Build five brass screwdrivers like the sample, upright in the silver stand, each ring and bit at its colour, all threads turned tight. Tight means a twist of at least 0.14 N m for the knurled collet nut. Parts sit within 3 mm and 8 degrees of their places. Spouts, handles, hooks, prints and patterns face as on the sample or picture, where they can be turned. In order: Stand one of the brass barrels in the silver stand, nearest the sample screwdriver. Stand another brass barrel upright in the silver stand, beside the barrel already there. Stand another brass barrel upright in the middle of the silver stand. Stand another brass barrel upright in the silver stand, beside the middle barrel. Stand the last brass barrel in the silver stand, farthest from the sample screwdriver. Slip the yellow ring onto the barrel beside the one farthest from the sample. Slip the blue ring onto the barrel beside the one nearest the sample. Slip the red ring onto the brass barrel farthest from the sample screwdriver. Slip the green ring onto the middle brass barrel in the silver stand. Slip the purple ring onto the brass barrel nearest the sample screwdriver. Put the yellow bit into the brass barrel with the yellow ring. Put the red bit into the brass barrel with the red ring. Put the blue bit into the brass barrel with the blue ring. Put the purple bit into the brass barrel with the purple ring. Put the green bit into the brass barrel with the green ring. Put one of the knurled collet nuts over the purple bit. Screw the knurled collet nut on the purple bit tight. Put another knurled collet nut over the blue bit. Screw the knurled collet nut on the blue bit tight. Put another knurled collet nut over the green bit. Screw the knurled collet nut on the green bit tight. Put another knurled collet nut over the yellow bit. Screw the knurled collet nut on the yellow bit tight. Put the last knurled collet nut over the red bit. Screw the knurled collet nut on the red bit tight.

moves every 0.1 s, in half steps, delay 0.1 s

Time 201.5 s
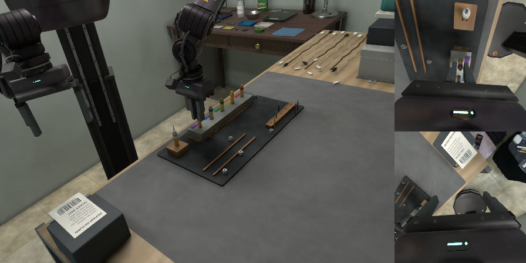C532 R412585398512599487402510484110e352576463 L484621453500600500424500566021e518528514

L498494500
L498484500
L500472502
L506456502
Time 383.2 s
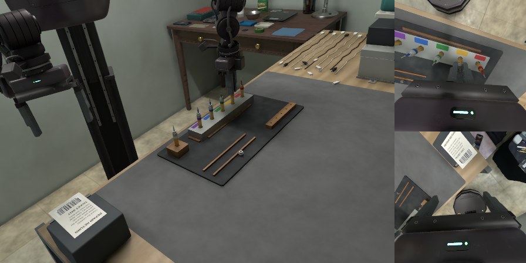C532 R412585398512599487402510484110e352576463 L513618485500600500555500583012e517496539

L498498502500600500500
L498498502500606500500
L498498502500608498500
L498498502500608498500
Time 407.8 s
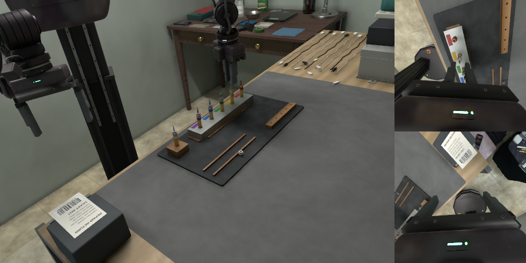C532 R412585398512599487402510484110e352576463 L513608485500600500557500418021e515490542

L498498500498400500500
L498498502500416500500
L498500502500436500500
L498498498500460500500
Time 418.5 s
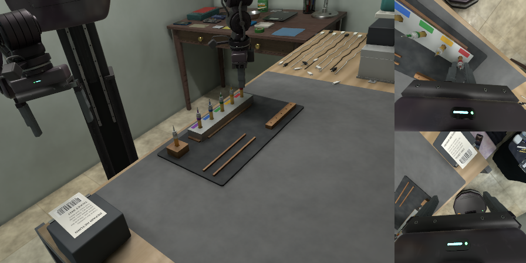C532 R412585398512599487402509484110e352576463 L522618496500600500519500598021e515488541

L498498502
L500500500500498500500
hold
L498502502
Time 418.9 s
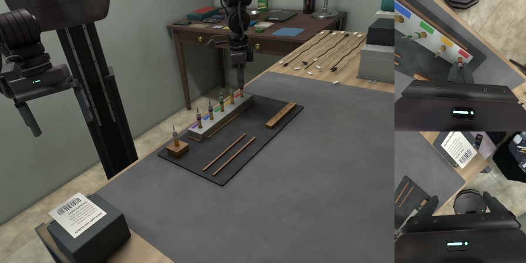C532 R412585398512599487402510484110e352576463 L522618496500600500517500598012e515488541

hold
L498502502
hold
hold
L498502502500530500500
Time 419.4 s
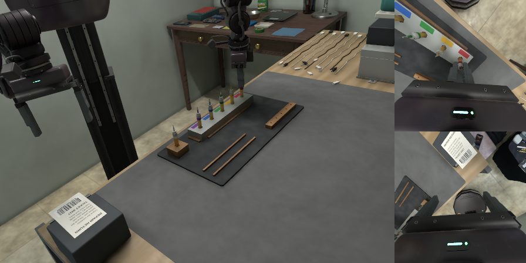C532 R412585398512599487402510484110e352576463 L522618496500600500517500599012e515488541

L498502502500562500500
L498502502500584500500
L498502502500598498500
L498502502500604498500
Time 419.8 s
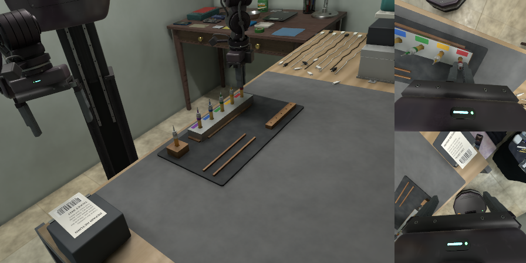C532 R412585398512599487402510484110e352576463 L522618496500600500554500584012e515488541

L498502502500606500500
L498502502500606500500
L498502502500606500500
L498502502500606500500
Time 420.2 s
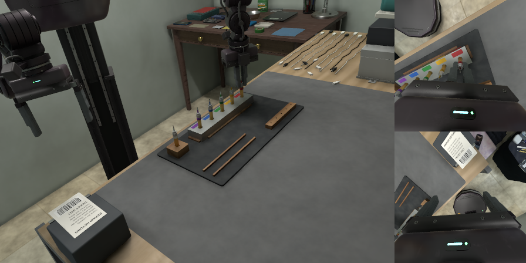C532 R412585398512599487402510484110e352576463 L522618496500600500598500520012e515487540

L498502502500606498500
L498502502500606498500
L498502502500606500500
L498502502502606500500
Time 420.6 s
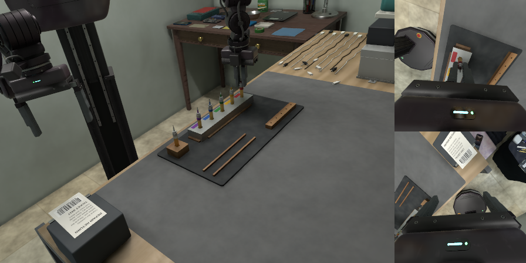C532 R412585398512599487402510484110e352576463 L522618496500600500583499444012e516486538

L498500502500606498500
L498500502500606500500
L498500502500606500500
L498500502500604500500
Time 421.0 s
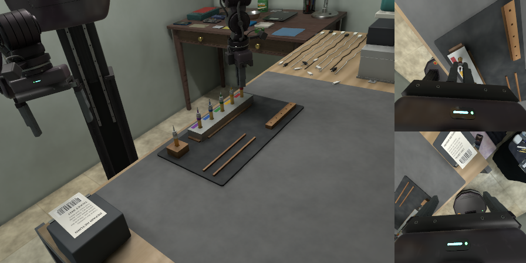C532 R412585398512599487402510484110e352576463 L522618496500600500517500401012e516485536

L498500502500604498500
L498500502500604498500e502502498
L498500502500604500500
L498500502500604500500
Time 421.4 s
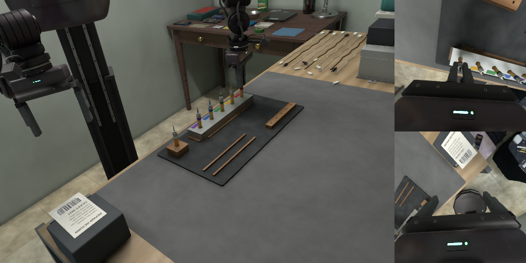C532 R412585398512599487402510484110e352576463 L522618496501600500441500419012e516484535

L498500502500604500500
L498500502500604500500
L498500502500606500500
L498500502500606500500
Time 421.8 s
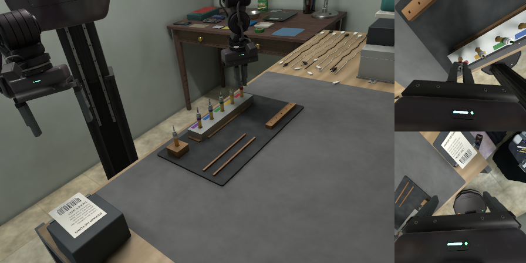C532 R412585398512599487402510484110e352576463 L522618496500600500401500486012e516483533

L498500502500604498500
L498500502500604498500
L498500502500602500500
L498500502502586500500
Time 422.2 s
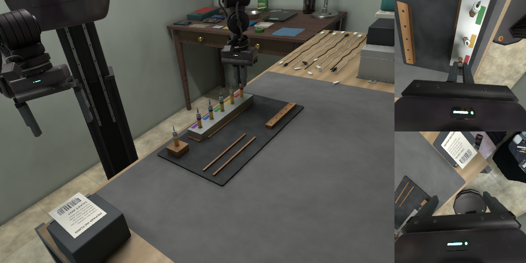C532 R412585398512599487402510484110e352576463 L522618496501600500421501561012e517481530

L498500502500564500500
L498500502500536500500
hold
hold
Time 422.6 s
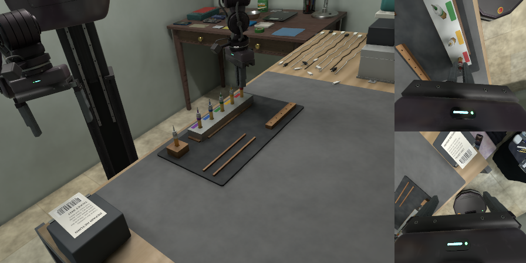C532 R412585398512599487402510484110e352576463 L522618496500600500460500592012e517480528

L498498502500500500509
L498498502500494500500
L498498502500464500500
L498498502500432500500
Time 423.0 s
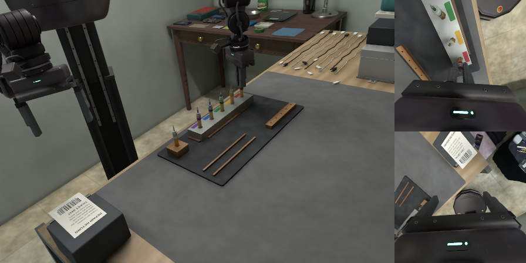C532 R412585398512599487402510484110e352576463 L522618496500600500459500591012e517480528

L498498502500410500500
L498498502500396498500
L498498502500392498500
L498498502500392500500
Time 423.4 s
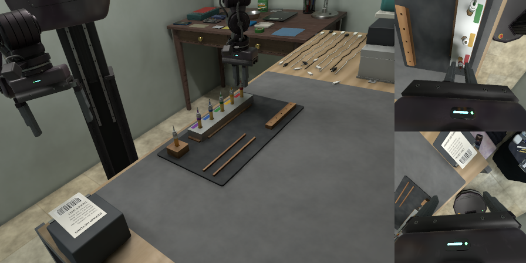C532 R412585398512599487402510484110e352576463 L522618496500600500412500548021e517481531

L498498500500392500500
L498498500500392500500
L498498500498392500500
L498498502500392500500
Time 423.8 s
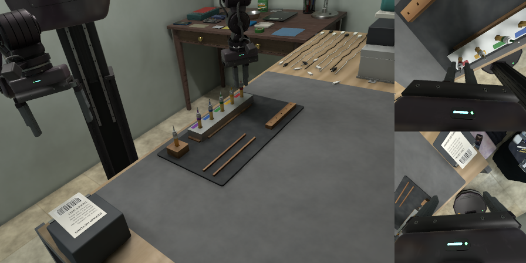C532 R412585398512599487402510484110e352576463 L522618496500600500405500468021e516483533

L498498502500392500500
L498498502500392498500
L496498502500392498500
L496498500500392500500
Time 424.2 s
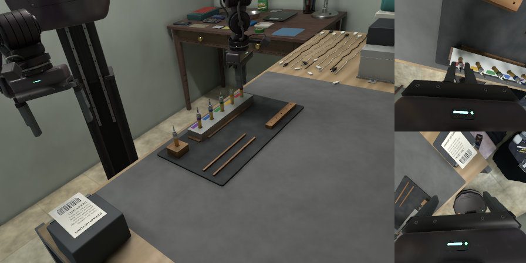C532 R412585398512599487402510484110e352576463 L522618496500600500459500409021e516484536

L498498502500392500500
L500498502500392500500
L498498502500392500500
L498498502500392500500
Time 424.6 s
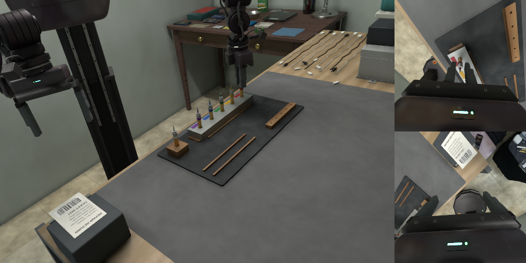C532 R412585398512599487402510484110e352576463 L522618496500600500540500408021e516485537

L496498502500392500500
L498498500498392500500
L498500500500390500500
L498498502500392500500
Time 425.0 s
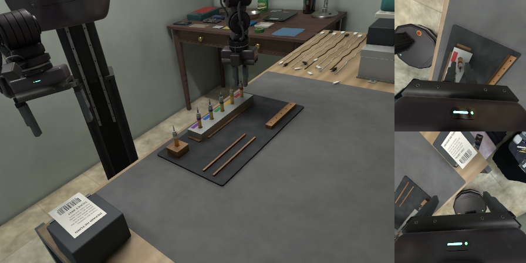C532 R412585398512599487402510484110e352576463 L522618496500600500594500467021e516486539

L498498502500392500500
L498498502500392500500
L498498500500392500500
L498498502500396500490
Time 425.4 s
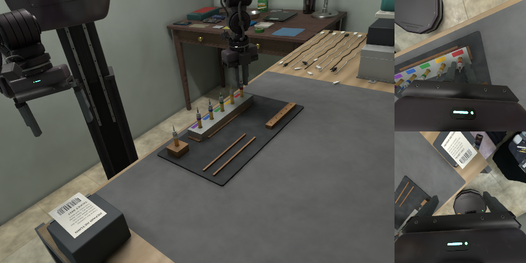C532 R412585398512599487402510484110e352576463 L522618496500600500588500548021e515487540

L498498502500414500500
L496498502500438500500
L498498500500466500500
L498498500500490498497
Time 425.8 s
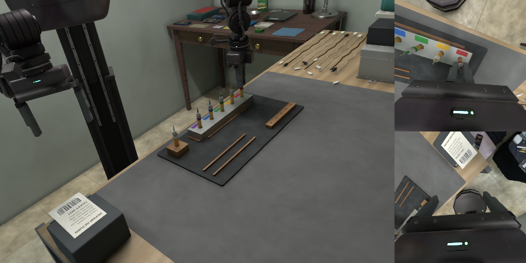C532 R412585398512599487402510484110e352576463 L522618496500600500541500591012e515488541

L498498502
hold
hold
hold
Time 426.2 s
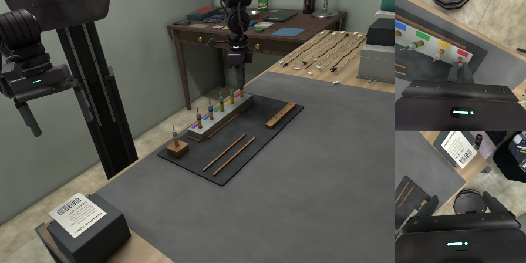C532 R412585398512599487402510484110e352576463 L522618496501600500537500593012e515488541

L498498502500530500500
L498498502500564500500
L498498502500588500500
L498498502500602500500
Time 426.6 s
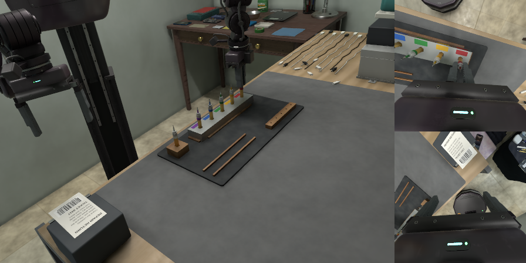C532 R412585398512599487402510484110e352576463 L522618496500600500558500581012e515487540

L498498502500606500500
L498498502500608500500
L498498502500608498500e500504500
L498498502500608498500
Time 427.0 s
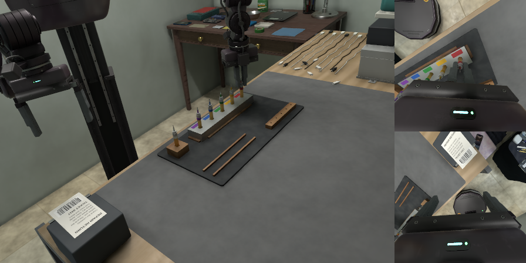C532 R412585398512599487402510484110e352576463 L522618496500600500599500515012e515486539

L498498502500610500500
L498498502502610500500
L498498502500608498500
L498498502500608498500
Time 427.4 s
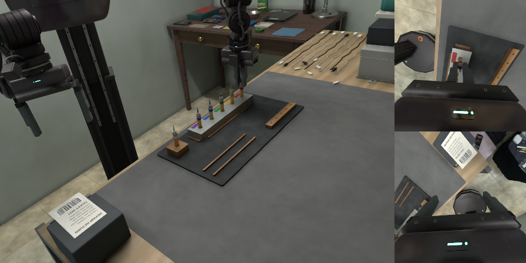C532 R412585398512599487402510484110e352576463 L522618496500600500578500437012e516486538

L498498502500608500500
L498498502500608500500
L498498502500608500500
L498498502500608498500
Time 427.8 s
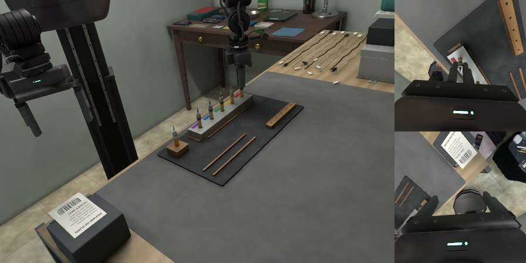C532 R412585398512599487402510484110e352576463 L522618496500600500506500400012e516485537

L498498502500610498500
L498498502500608500500
L498498502500608500500
L498498502500608500500
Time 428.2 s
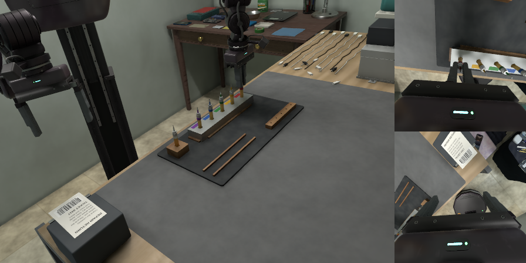C532 R412585398512599487402510484110e352576463 L522618496500600500431500428012e516483535

L498498502500610500500
L498498502500610498500
L498498502500608498500
L498498502500608500500
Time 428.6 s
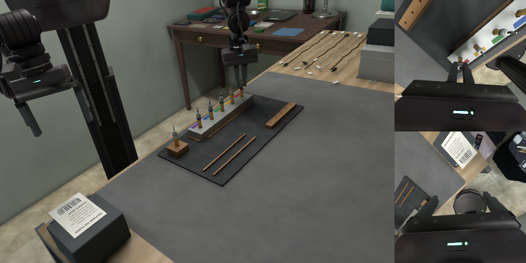C532 R412585398512599487402510484110e352576463 L522618496500600500400500503012e516482532

L498498502500608500500
L498496502500606500500
L498496502500590500500e502500494
L498498502500568500509
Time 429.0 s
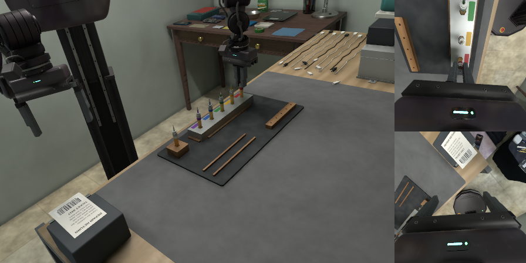C532 R412585398512599487402510484110e352576463 L522618496500600499434500575012e517480529

L498498502500542498500
L498498502500518498500
L498498502500506500500
hold
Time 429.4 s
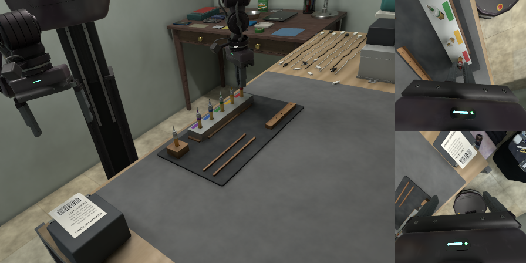C532 R412585398512599487402510484110e352575463 L522618497501600500464501593021e517480528

hold
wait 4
L496498500
hold
hold
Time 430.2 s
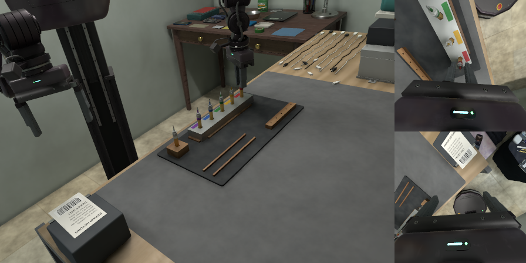C532 R412585398512599487402510484110e352575463 L522618496500600500464500593021e517480528

hold
L498498500500466500500
L498498500500428500500
L498498502500408500500
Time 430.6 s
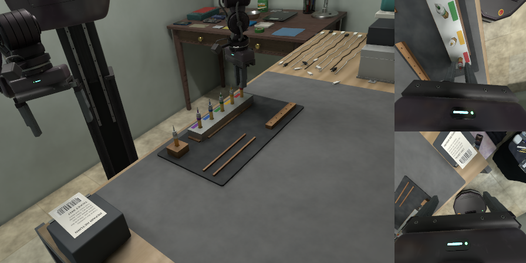C532 R412585398512599487402510484110e352575463 L522618496500600500448500585021e517480529

L498498504500398500500
L498498502500392500500
L498498502500392500500
L498498502500392500500
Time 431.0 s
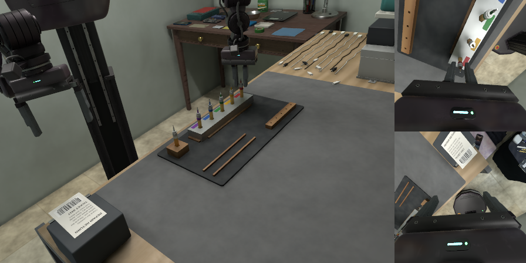C532 R412585398512599487402510484110e352575463 L522618496500600500403500524021e517482532

L498498502500392500500
L498498500500392500500
L498498500500392500500
L498500502500392500500
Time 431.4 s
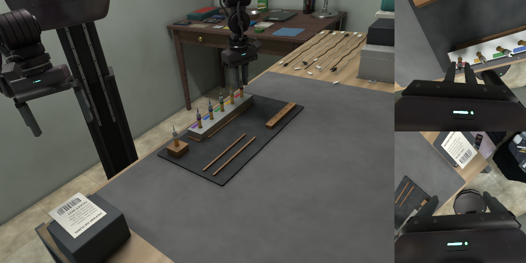C532 R412585398512599487402510484110e352575463 L522618496500600500417500444021e516483534

L498498502500392498500
L498498502500392500500
L498498500500392500500
L498498502500392500500
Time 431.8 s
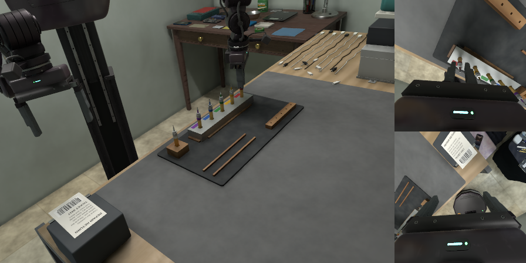C532 R412585398512599487402510484110e352575463 L522618496500600500485500401021e516484536

L498498502500392500500
L496498502500392500500
L496498502500392500500
L498498502500392500500
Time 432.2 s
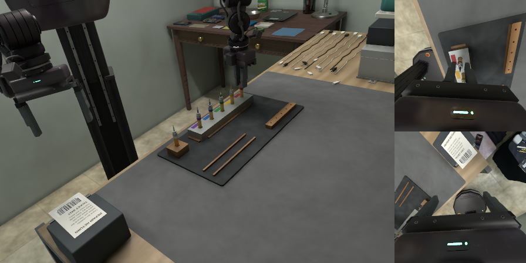C532 R412585398512599487402510484110e352575463 L522618496500600500562500422021e516486538

L498498500500392500500
L498498502500392500500
L498498502500392500500
L498498502500390500500
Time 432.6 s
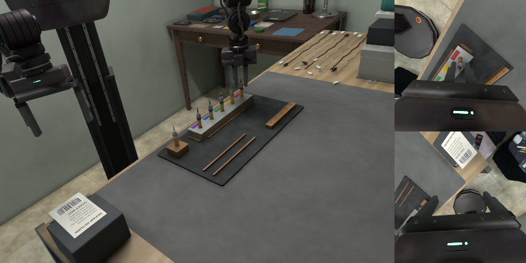C532 R412585398512599487402510484110e352575463 L522618496500600500600500493021e516486539

L498498502500392500500
L498498500500392500500
L498498500500394500489
L498498500500414500500
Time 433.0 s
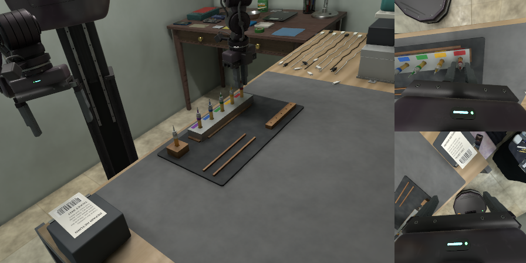C532 R412585398512599487402510484110e352575463 L522618496500600500573500569021e515487540

L498500502500438500500
L498500502500468500500
L498498502500490500500
hold
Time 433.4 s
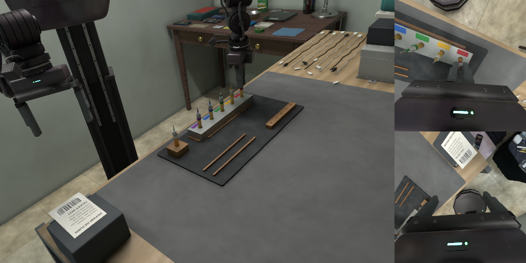C532 R412585398512599487402510484110e352575463 L522618496500600500541500591012e515488541

hold
hold
hold
L496498502500532498500
L496498502500564498500
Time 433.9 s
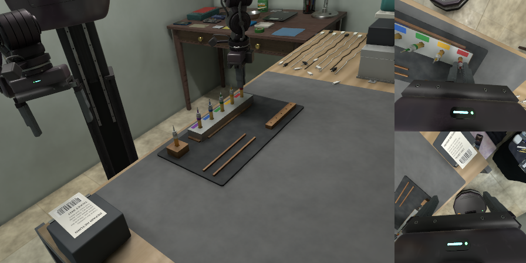C532 R412585398512599487402510484110e352575463 L522618496500600500544500590012e515488541

L498498502500586500500
L498498502500600500500
L498498502500606500500
L498498502500608500500
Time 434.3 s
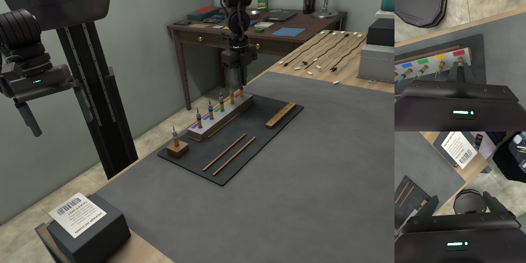C532 R412585398512599487402510484110e352575463 L522618496500600500591500542012e515487540

L498498502500608500500e500504500
L498498502500608500500
L498498500500608498500
L498498502500606498500
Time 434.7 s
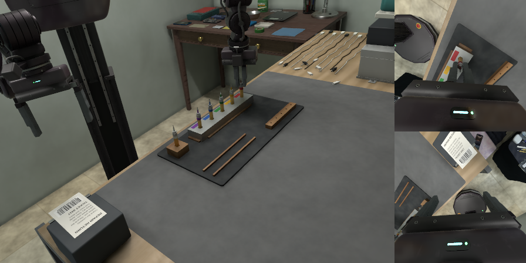C532 R412585398512599487402510484110e352576463 L522618496500600500592500461012e515487539

L498498502500608500500
L498498502500608500500
L498498500500608500500
L498498500500608500500
